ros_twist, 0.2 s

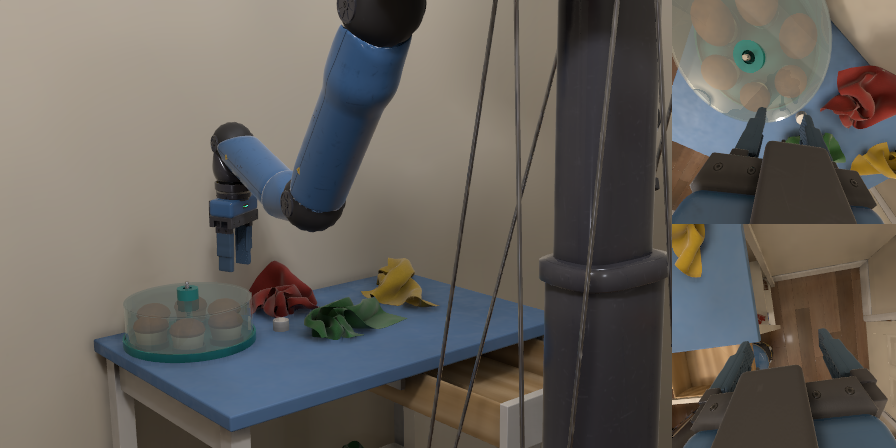R 326 -489 1003, 41 4 -91, 9 -100 0, 94. L 616 167 965, 4 1 -100, 50 -87 1, 50. Base. Camera -984 1012 1401, 81 -55 -20, -56 -83 -3

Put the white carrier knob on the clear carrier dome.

right_twist: {linear: {x: 0.000, y: 0.000, z: 0.000}, angular: {x: 0.00, y: 0.00, z: 0.00}}
right_gripper: {position: 0.094}
left_twist: {linear: {x: -0.030, y: -0.111, z: -0.009}, angular: {x: -0.05, y: 0.08, z: 0.63}}
left_gripper: {position: 0.050}
cmd_vel: {linear: {x: 0.000, y: 0.000}, angular: {z: 0.00}}
